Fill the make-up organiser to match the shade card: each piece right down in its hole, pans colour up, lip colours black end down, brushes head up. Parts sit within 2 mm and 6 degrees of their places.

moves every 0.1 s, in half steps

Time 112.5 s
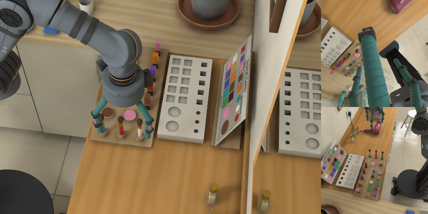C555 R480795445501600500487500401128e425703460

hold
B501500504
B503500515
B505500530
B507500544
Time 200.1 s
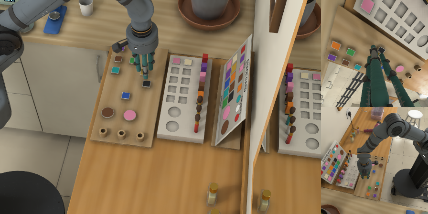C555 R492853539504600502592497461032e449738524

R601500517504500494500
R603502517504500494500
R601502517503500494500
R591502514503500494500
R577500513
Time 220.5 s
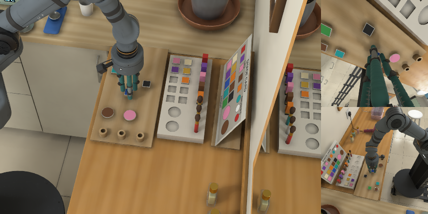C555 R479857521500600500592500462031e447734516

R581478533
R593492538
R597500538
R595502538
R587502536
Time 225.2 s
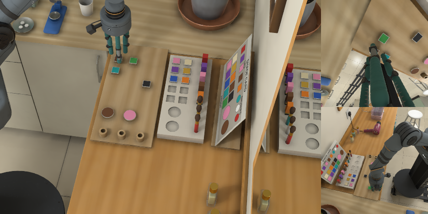C555 R466857560500600500592500461042e435737541

R500508500
hold
R500500500
hold
hold
R500508500
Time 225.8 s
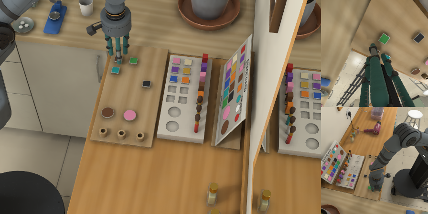C555 R466858560500600500592500461042e435738541

R500516500
R500516500
R500512500500500500485
R500506500
hold
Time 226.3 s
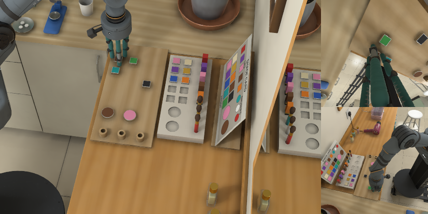C555 R466862560500600500592500461034e437740542

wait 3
R500500500500500500494
hold
hold
R504488496
R515476491
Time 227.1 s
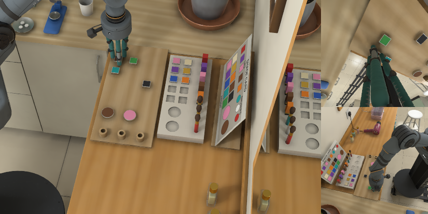C555 R466861560500600500592500461032e436739542

R536468477
R559468463
R578478454
R585492447
R589500445
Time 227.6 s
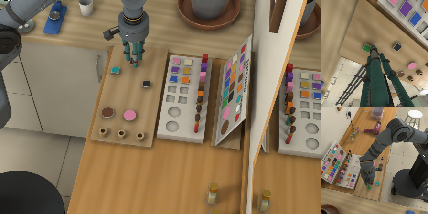C555 R483854549500600500592500461032e445739532

R589500445
R589500445
R591500446
R591500446
R589502445
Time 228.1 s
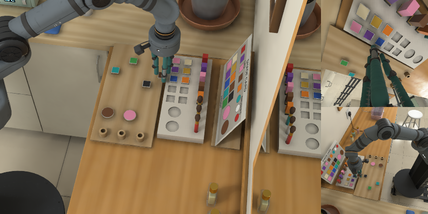C555 R507854534499600500592501461032e461749519

R583502449
R570500458
R549500472
R527502486
R510504497
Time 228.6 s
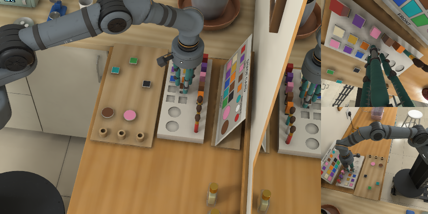C555 R523854524499600500592501461031e470761510

R504506500
hold
R500502500
hold
hold
R500502500
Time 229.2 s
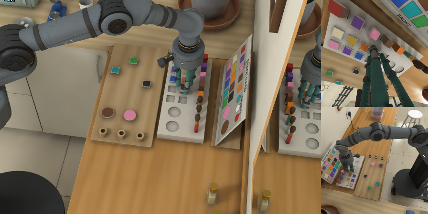C555 R524855524500600500592500461031e470761510

R500504498
R500506498
R500508500
R500510500
R500512500
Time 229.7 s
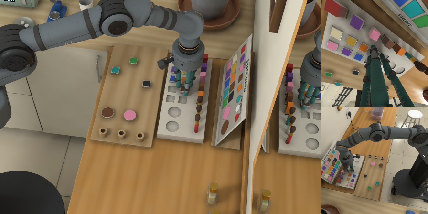C555 R524857524500600500592500461031e470762510

R500510500
R500506500
R500502500
hold
hold
R500502500500498500510
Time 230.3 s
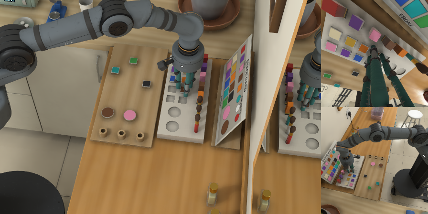C555 R524858524500600500592500461031e470763510

R500502500500498500506
hold
hold
R500496502
R498488502
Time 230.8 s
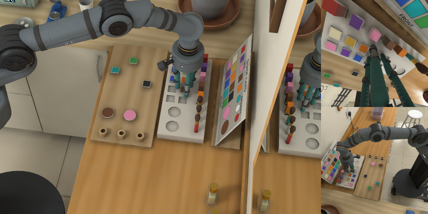C555 R524858524500600500593500462038e470763510

R483482507500500500505
R465480513
R442484523e459446531
R419492531e451442538
R405498536
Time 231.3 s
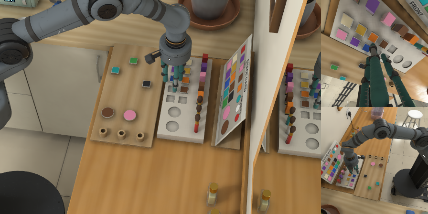C555 R511855529501600501593500462043e462750516

R403498536
R403498536
R400500538
R400500538
R400500538
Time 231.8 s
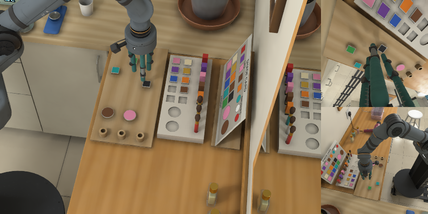C555 R484854539501600501593499462043e446737526

R407500534
R415500531
R436504525
R463508515
R483512507
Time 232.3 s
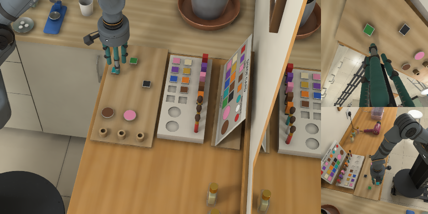C555 R465855547501600500593499462043e435732533

R496514502
R498514500
R500512500
hold
hold
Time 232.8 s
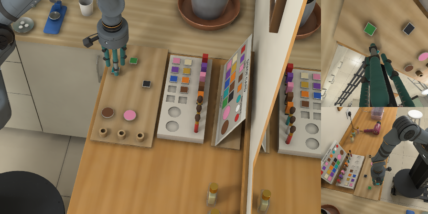C555 R464858547500600500593500462043e437734534

R500500500
hold
hold
R500508500500502500500
R500516500
R500516500
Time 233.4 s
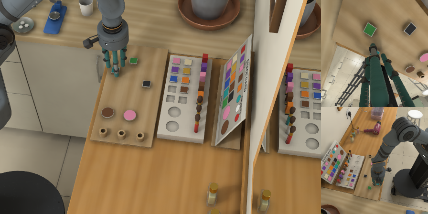C555 R464860547500600500592500461043e437735534

R500512500500500500484
R500506500
hold
R500502500
hold
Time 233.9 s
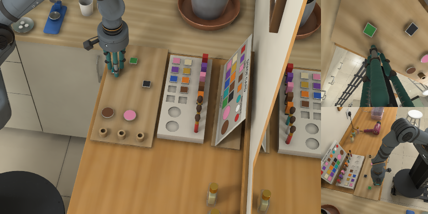C555 R464862547500600500592500461032e438737535

hold
R500502500500500500494
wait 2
R506490499
R515476493
R538466483
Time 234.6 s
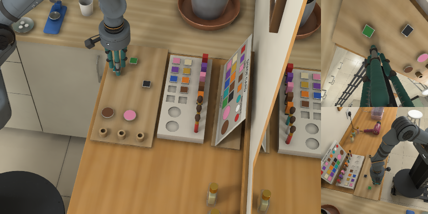C555 R467858546500600500592500461031e438735534

R561466473
R579478467
R590492461
R594500460
R594502460
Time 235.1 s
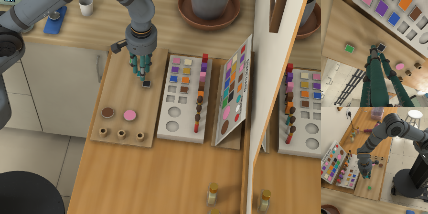C555 R489854536499600500592501461031e449738524

R594500460
R594500460
R585500463
R571502470
R546502482
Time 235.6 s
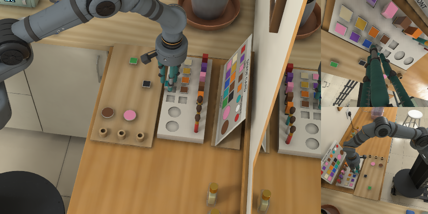C555 R512854526499600500592501461031e463749515

R523502490
R508502497
R502504500
R500506500
hold
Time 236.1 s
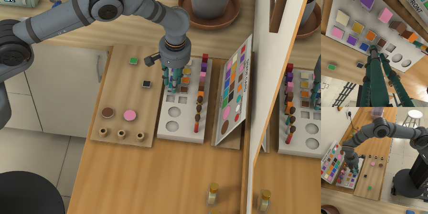C555 R513855525500600500592500461031e464751513

R500502500
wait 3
R500502500
R500506500
R500508500
R500510500
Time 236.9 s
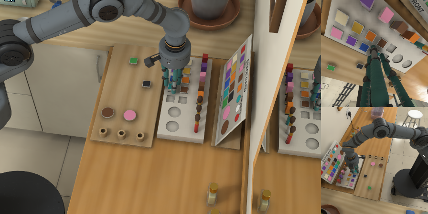C555 R513857525500600500592500461031e465752513

R500510500
R500510500500502500500
R500506500
hold
hold
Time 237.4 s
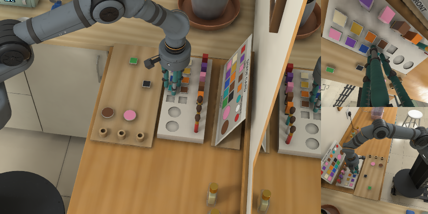C555 R513859525500600500592500461031e465753514

R500502500500500500510
R500502500500500500507
hold
hold
R500500500
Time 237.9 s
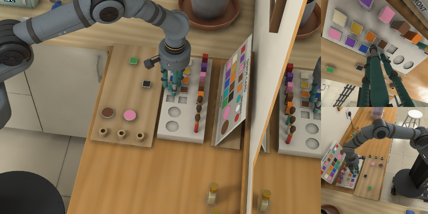C555 R513859525500600500592500461038e465753513

R500492500
R494484501500500500504
R476480504
R453482508e467462515
R429488514
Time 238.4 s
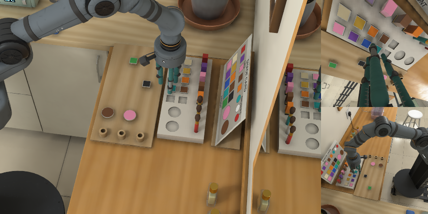C555 R508855526501600501592500461042e461747515

R410494518
R402498518498498502500
R402500516
R410500516500500502500
R425502514
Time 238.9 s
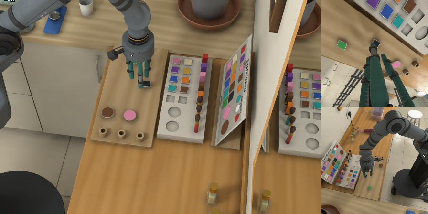C555 R483854531501600501592499461042e447735521

R451506508
R476510504
R492514501
R498516500
R500512500
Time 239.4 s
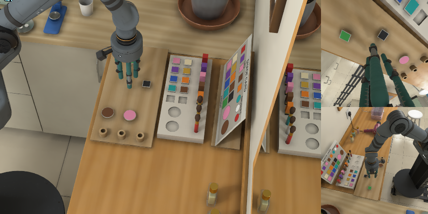C555 R476857532500600500592500461042e444735523

R500508500
hold
hold
hold
R506496501
R514494499
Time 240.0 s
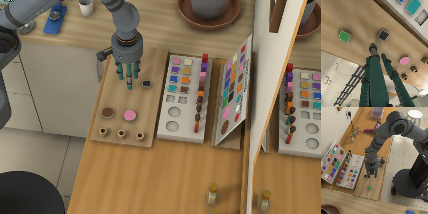C555 R476858532500600500592500461042e445735523

R532494499500498500500
R548496500
R558498501500498500500
R556500501
R540502499
